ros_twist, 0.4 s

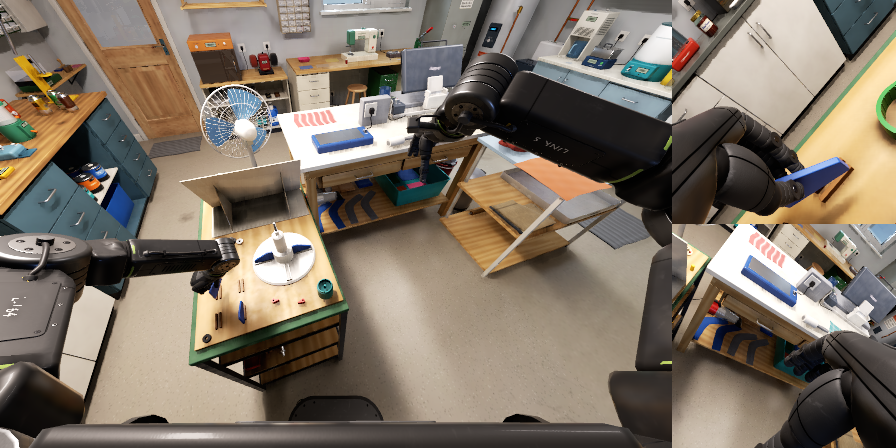R 563 -183 467, 0 0 -100, 100 0 0, 81, tips 13 -10 103, 18 89 104, 3 89 105, -11 90 102, -24 88 86. L 455 389 92, 0 0 -100, 13 -99 0, 1, tips 12 -31 105, 21 -44 105, 5 -46 105, -8 -33 49, -18 -34 44. Base. Head 0 49. Camera 133 0 755, 66 0 -75, 0 -100 0

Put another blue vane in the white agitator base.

right_twist: {linear: {x: 0.000, y: 0.000, z: 0.000}, angular: {x: 0.00, y: 0.00, z: 0.00}}
right_gripper: {position: 0.081}
right_thumb: {thumb_x: 0.000, thumb_y: 0.000, thumb_z: 0.000}
right_index: {index_x: 0.000, index_y: 0.000, index_z: 0.000}
right_middle: {middle_x: 0.000, middle_y: 0.000, middle_z: 0.000}
right_ring: {ring_x: 0.000, ring_y: 0.000, ring_z: 0.000}
right_little: {little_x: 0.000, little_y: 0.000, little_z: 0.000}
left_twist: {linear: {x: -0.019, y: -0.048, z: 0.093}, angular: {x: 0.00, y: -0.01, z: -0.68}}
left_gripper: {position: 0.000}
left_thumb: {thumb_x: 0.000, thumb_y: 0.000, thumb_z: 0.000}
left_index: {index_x: 0.000, index_y: 0.000, index_z: 0.000}
left_middle: {middle_x: 0.000, middle_y: 0.000, middle_z: 0.000}
left_ring: {ring_x: 0.000, ring_y: -0.002, ring_z: -0.003}
left_little: {little_x: 0.000, little_y: 0.000, little_z: 0.000}
cmd_vel: {linear: {x: 0.000, y: 0.000}, angular: {z: 0.000}}
head: {pan: 0.00, tilt: 0.00}
